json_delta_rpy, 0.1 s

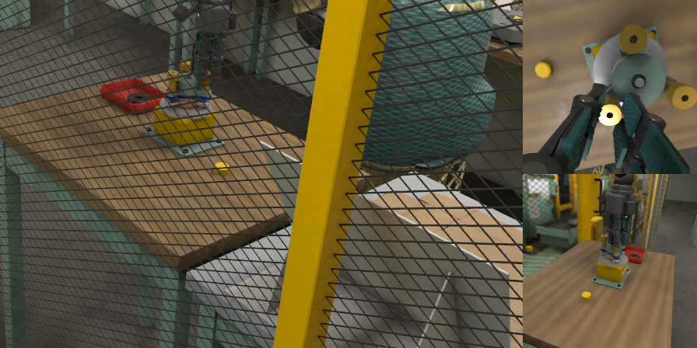R 662 -111 174, 1 0 -100, -59 -81 -1, 20. Camera 1785 897 726, -71 -53 -46, -64 76 12

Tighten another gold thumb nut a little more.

{"arm": {"position": {"x": -0.5, "y": -0.2, "z": -0.1}, "rotation": {"roll": 0.4, "pitch": -0.1, "yaw": -4.1}, "grip": 0.00}}
